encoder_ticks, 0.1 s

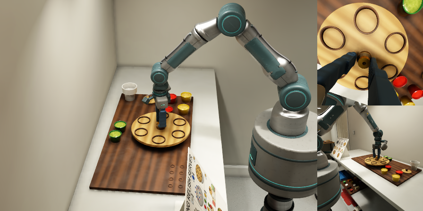R joints 2 37 101 -5 42 163, 592 -38 954, 0 -6 -100, 32 -95 6, 37. Torso joints 230. Base. Camera 414 1546 2026, 10 -84 -53, -99 -11 0
2074,2472,3194,1986,2521,3906,37,230,0,0,2048

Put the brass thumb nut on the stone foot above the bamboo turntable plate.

2074,2474,3192,1990,2509,3702,37,230,0,0,2048
